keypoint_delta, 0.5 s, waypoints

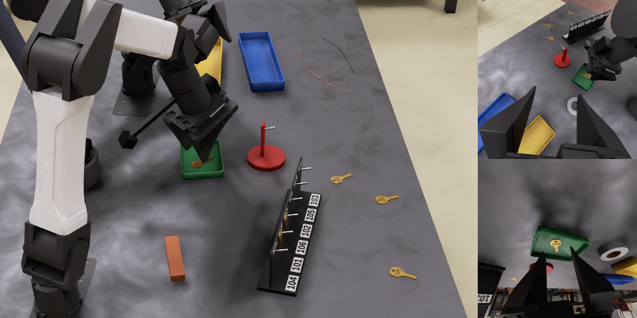R -78 833 1131, 30 92 25, -64 0 76, 46. L -52 712 1302, 47 68 -56, -81 9 -57, 75. Camera 868, 0 60 80, 100 0 0

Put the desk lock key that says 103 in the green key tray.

R486436490520500479481499523
